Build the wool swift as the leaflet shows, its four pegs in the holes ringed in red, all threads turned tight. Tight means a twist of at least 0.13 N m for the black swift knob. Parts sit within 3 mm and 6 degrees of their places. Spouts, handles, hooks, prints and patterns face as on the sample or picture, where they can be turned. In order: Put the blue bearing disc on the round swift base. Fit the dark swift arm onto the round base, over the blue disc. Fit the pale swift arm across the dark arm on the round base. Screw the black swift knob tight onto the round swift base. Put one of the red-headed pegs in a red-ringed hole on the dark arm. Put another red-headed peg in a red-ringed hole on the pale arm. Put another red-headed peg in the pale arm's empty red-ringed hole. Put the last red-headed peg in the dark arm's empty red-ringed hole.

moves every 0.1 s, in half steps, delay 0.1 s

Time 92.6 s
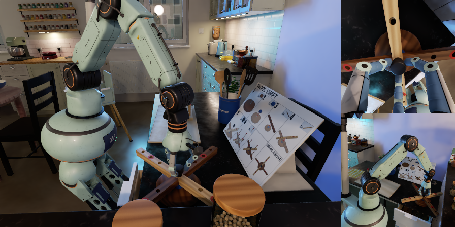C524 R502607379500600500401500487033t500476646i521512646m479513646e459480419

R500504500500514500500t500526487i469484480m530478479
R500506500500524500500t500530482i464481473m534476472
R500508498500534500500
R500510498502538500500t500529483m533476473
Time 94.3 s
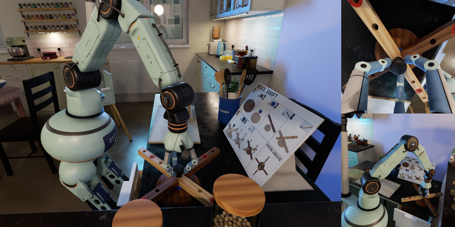C524 R502607379500600500406500533036t500474645i526508645m482517644e459480419

R500498500m498501500
Rt500498501i500503501m495500501
R500500500t500497501i500504501m493499501
R500498500t500497501i500504501m493498502
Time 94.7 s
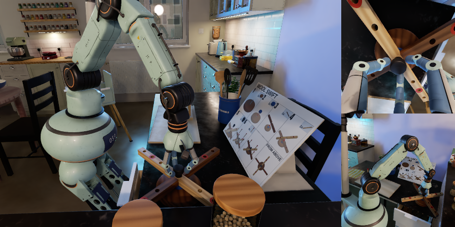C524 R502607379500600500406499533042t500471646i527512646m477518645e459480419

R500486500t500497500i500503500
R500470502500498500500i501502501
R502456513500494500500t500499500m499500500
R504452527500488500500t500504500i496499500m504497500
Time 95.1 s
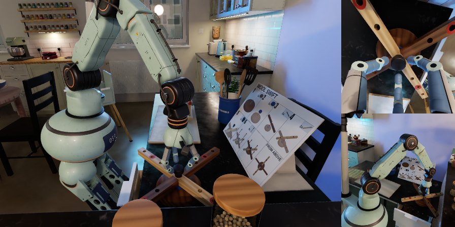C524 R502601380500600500405500531048t500468646i528515647m473516647e457477422

R506460546500476500500i495498500
R510472559500466500500i495498500m504497500
R512482563500464500500t500504501i496498500m504498500
R511488567500462500500
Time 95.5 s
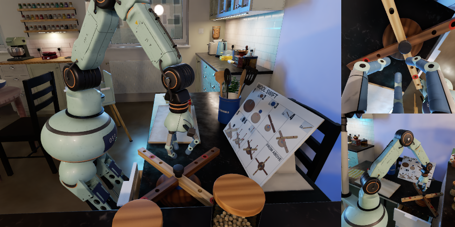C524 R504594391500600500400500510037t500473646i523513647m477513647e455471429

R511492567502462500500t500502500i496498499m504498499
R511494567502462500500t500509497i487493495m512493495
R511494567500462500500t500501500i499500500m500499500
R511496567500462500500i503502501m497502501
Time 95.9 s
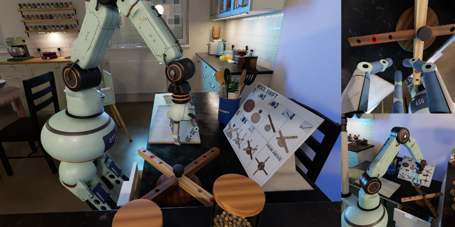C524 R507593405500600500402500481021t500479645i515509644m485509644e454468437

R511496567500462500500
R511496569502462500500
R513496569502462500500
R513496569500462500500
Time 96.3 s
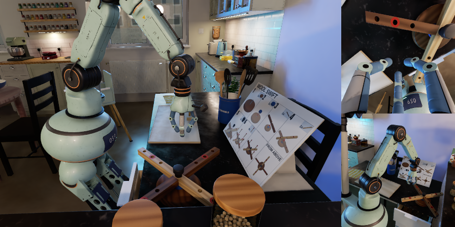C524 R509592420500600500411500454031t500476647i520512646m480512646e453466443

R511496567500462500500
R511496567502462500500
R511496567502462500500
R511496567500462500500
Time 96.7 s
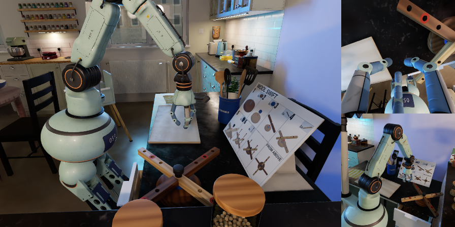C524 R512591436500600499430499428031t500476647i521512646m480512646e453465449

R511496567500462500500
R511496567502464500500
R511496567502462500500
R511496567500462500500
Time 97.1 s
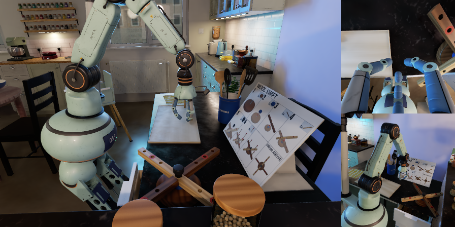C524 R514590449500600499450499413031t500476647i521512646m480512646e454464454

R511496567500464500500
R513496567502464500500
R511496567502462500500
R511496569502460500500
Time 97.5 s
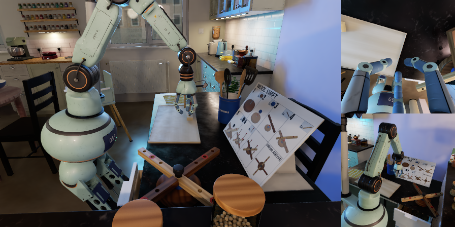C524 R516589464499600499476499403031t500476647i521512646m480512646e455465459

R511496567500462498500
R511496567500464498500
R511496567502462500500
R513496567502462500500
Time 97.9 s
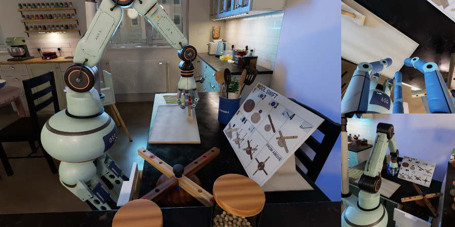C524 R519588478500600499505499400031t500476647i521512646m480512646e456466465

R511496567500462500500
R511496567500462500500
R511496567500462500500
R511496567502464500500
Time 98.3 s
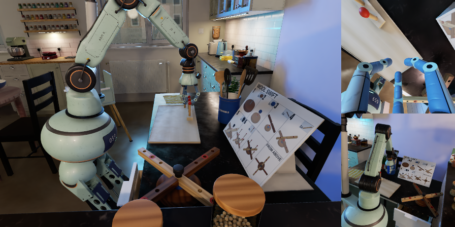C524 R521587493500600499533499406031t500476647i521512646m480512646e458468471

R511496567502462500500
R511498567500462500500
R513498567500462500500
R511502569502462500500
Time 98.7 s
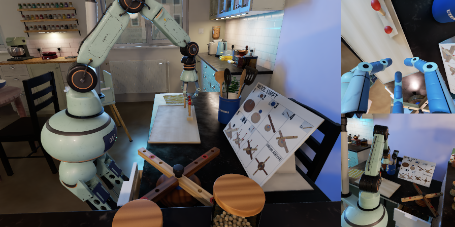C524 R524587507500600499559499419031t500476647i521512646m480512646e461472478

R511508567502464498500
R510514563500464500500
R509526552500472500500
R507534540500480500500
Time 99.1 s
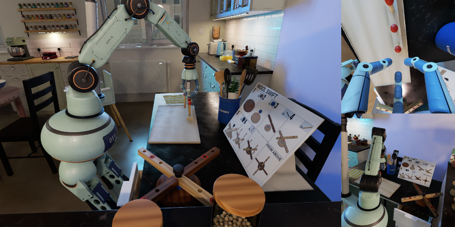C524 R526590521500600499577500436031t500476647i521512646m480512646e464477485

R505532521
R501524506502498498500
R500514500
R500506498
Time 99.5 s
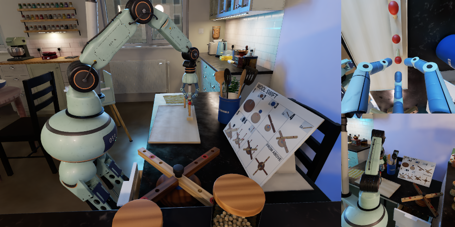C524 R526595523500600500580500440031t500476647i521512646m480512646e467480487

R500502500500500500500
hold
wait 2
R500508500
R500518500
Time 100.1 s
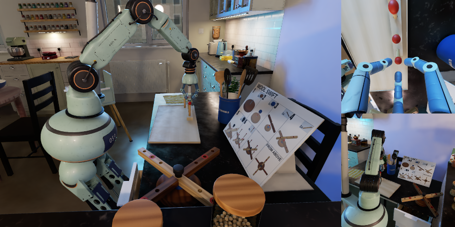C524 R526596524500600500580500440031t500476647i521512646m480512646e467481487

R500524500
R502526502
R502524502
R500516500t500506500i496497501m504497501
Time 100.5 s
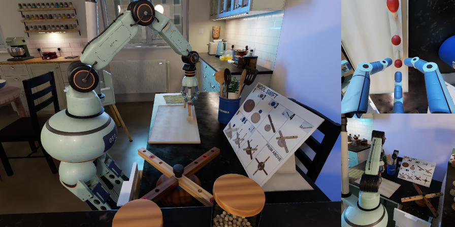C524 R527601524500600500580500440031t500476647i521512646m480512646e469483488

Rt500512500i490494501m509494501
R500502500t500512500i490494500m510494500
Rt500504498i494497497m505497497
Rt500509495i487493492m513492492
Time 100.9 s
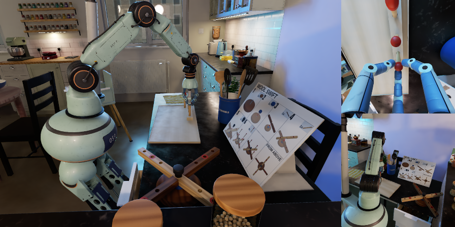C524 R527602524500600500580500440016t500486648i514508648m486508648e469484489

Rt500517490i479488485m522487485
Rt500520488i475486482m525486482
hold
Rm525486483
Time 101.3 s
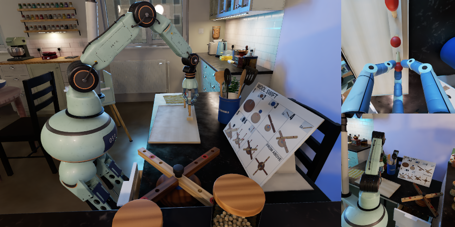C524 R527602524500600500580500440013t500487645i513508646m487507646e469484489

R500498500
R500486500i476485483
R498468498
R497446493
